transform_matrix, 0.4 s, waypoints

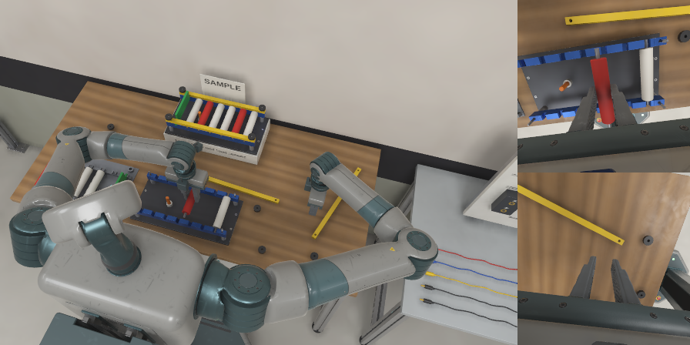R 534 -336 936, 0 0 -100, -100 0 0, 30. L 459 77 926, 0 0 -100, 0 -100 0, 27. Base. Camera -146 -323 2235, 50 13 -86, 28 -96 1
right matrix: 0.004 -1.000 -0.003 0.534 -1.000 -0.004 0.003 -0.336 -0.003 0.003 -1.000 0.936; gripper: 0.030
left matrix: 1.000 0.003 -0.003 0.459 0.003 -1.000 0.005 0.077 -0.003 -0.005 -1.000 0.926; gripper: 0.027
base: 0.000 0.000 0.000

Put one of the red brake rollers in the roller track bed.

right matrix: 0.004 -1.000 -0.002 0.534 -1.000 -0.004 0.002 -0.337 -0.002 0.002 -1.000 0.936
left matrix: 1.000 0.003 0.002 0.460 0.003 -1.000 0.001 0.019 0.002 -0.001 -1.000 0.906; gripper: 0.000
